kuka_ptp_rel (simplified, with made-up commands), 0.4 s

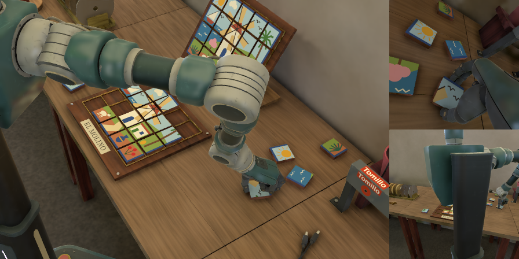R joints 32 97 -98 108 5 -44 141, 236 -559 838, 1 0 -100, 44 -90 1, 54, tips 15 11 125, 24 80 125, 6 80 125, -10 40 66, -22 39 60. Torso joints 806. Base. Camera -566 -641 1848, 67 23 -71, 33 -95 1

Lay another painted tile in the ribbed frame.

PTP_REL {A1 0.25, A2 2.31, A3 1.14, A4 2.26, A5 1.59, A6 -0.13, A7 -2.03}
GRIP(38.5)
SET_thumb({thumb_x 0.4, thumb_y 5.2, thumb_z -1.4})
SET_index({index_x -0.8, index_y -2.4, index_z -0.8})
SET_middle({middle_x 0.0, middle_y -2.6, middle_z -1.1})
SET_ring({ring_x 0.1, ring_y 0.0, ring_z -3.1})
SET_little({little_x 0.7, little_y 0.0, little_z -3.0})
